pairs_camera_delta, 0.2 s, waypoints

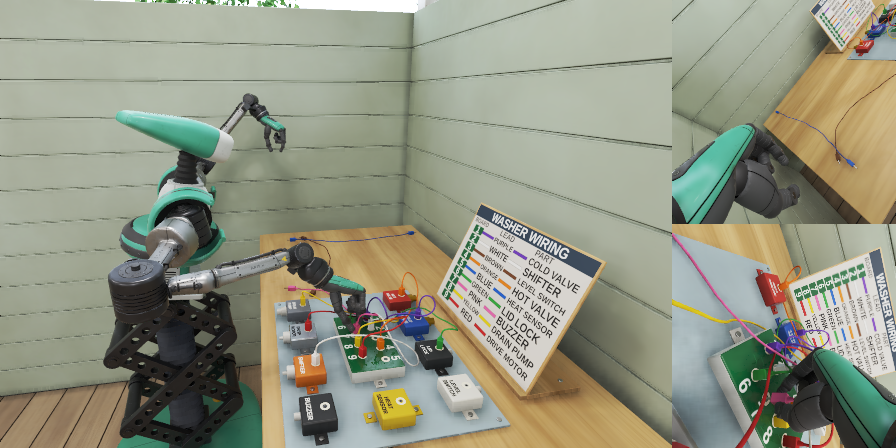R 44 245 938, 24 97 -6, 87 -19 46, 0, tips 11 37 124, 16 57 126, 7 45 63, -10 43 56, -22 42 51. L -251 -315 1622, 0 95 31, -98 -6 18, 16, tips 15 -25 124, 16 -68 125, 7 -43 74, -10 -40 65, -21 -39 60. Base. Camera 594, 0 -95 -32

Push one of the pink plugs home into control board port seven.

R: position x=-1 y=+6 z=+2 rotation rx=+0.0 ry=-0.1 rz=+0.2 thumb thumb_x=+6 thumb_y=+20 thumb_z=-7 index index_x=+5 index_y=-21 index_z=-9 middle middle_x=+0 middle_y=+0 middle_z=+0 ring ring_x=+0 ring_y=-1 ring_z=+0 little little_x=+1 little_y=-1 little_z=+0 | L: position x=+1 y=+0 z=+0 grip=-1 thumb thumb_x=+0 thumb_y=-1 thumb_z=+0 index index_x=+0 index_y=+0 index_z=+0 middle middle_x=+0 middle_y=+0 middle_z=+0 ring ring_x=+0 ring_y=+0 ring_z=+0 little little_x=+0 little_y=+0 little_z=+0 | base forward=+0 left=+0 turn_left=+0.0
